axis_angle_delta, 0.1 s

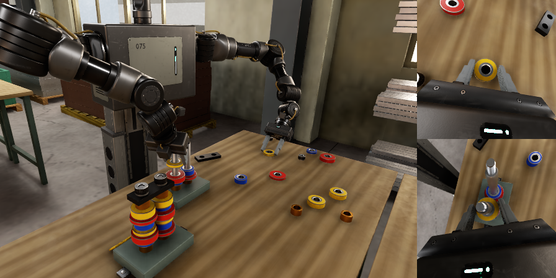R 368 -106 133, -32 48 -82, 84 54 0, 51. L 370 388 18, 12 -73 -67, -99 -16 0, 51. Base. Camera 1010 -574 518, -67 64 -37, 68 73 2

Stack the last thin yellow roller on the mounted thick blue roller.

right position: 0.0 0.0 -2.3; rotation: 0.01 -0.93 -0.36 0.2; gripper: 4.1
left position: 0.0 0.0 0.0; rotation: -0.96 -0.24 0.12 0.1; gripper: 4.1
base: 0.0 0.0 0.0
